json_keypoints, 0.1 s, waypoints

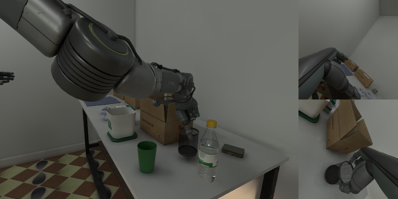R 611 -718 127, 6 -33 -94, 98 18 0, 48, tips 18 10 148, 18 101 149, 8 52 81, -12 48 72, -25 48 65. L 663 363 291, 55 -82 -17, -82 -50 -29, 114, tips 18 13 147, 25 -124 148, 5 -124 149, -15 -125 145, -33 -123 122. Camera -63 -742 407, 94 27 -22, 28 -96 2
{"right": {"points": [603.7, -678.1, 240.2, 577.4, -724.3, 127.3, 644.5, -712.2, 127.3], "thumb": [18.1, 10.4, 148.2], "index": [17.6, 100.6, 149.1], "middle": [7.5, 52.2, 80.7], "ring": [-11.8, 48.2, 72.3], "little": [-25.0, 47.8, 65.3]}, "left": {"points": [596.4, 460.9, 311.2, 608.0, 329.7, 272.0, 717.8, 396.5, 310.5], "thumb": [17.9, 12.6, 147.0], "index": [25.1, -124.1, 148.4], "middle": [4.7, -124.5, 149.1], "ring": [-14.9, -125.3, 144.7], "little": [-33.4, -123.0, 122.4]}}

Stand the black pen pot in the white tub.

{"right": {"points": [585.6, -651.4, 296.6, 570.0, -697.5, 183.7, 621.8, -683.9, 183.7], "thumb": [18.3, 22.3, 147.5], "index": [18.3, 89.2, 148.6], "middle": [7.5, 52.2, 77.8], "ring": [-11.9, 49.0, 71.0], "little": [-24.9, 48.0, 64.0]}, "left": {"points": [596.0, 460.7, 310.8, 607.7, 329.4, 271.8, 717.4, 396.3, 310.3]}}
